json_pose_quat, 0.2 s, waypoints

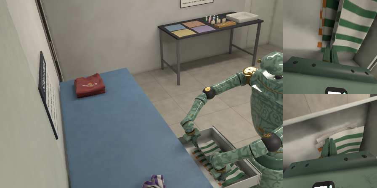R 558 -162 723, -30 7 -95, -95 -1 30, 2. L 552 166 721, -31 -8 -95, -95 0 31, 2. Base. Camera 1246 1021 1986, -23 -83 -51, -94 32 -9
{"right": {"position": [0.558, -0.162, 0.723], "rotation": [0.080, 0.697, -0.700, -0.132], "gripper": 0.002}, "left": {"position": [0.552, 0.166, 0.721], "rotation": [0.139, 0.703, -0.693, -0.083], "gripper": 0.002}, "base": [0.000, 0.000, 0.000]}

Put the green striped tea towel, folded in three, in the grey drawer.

{"right": {"position": [0.562, -0.162, 0.723], "rotation": [0.069, 0.696, -0.704, -0.125], "gripper": 0.021}, "left": {"position": [0.557, 0.166, 0.721], "rotation": [0.129, 0.701, -0.698, -0.072], "gripper": 0.021}}
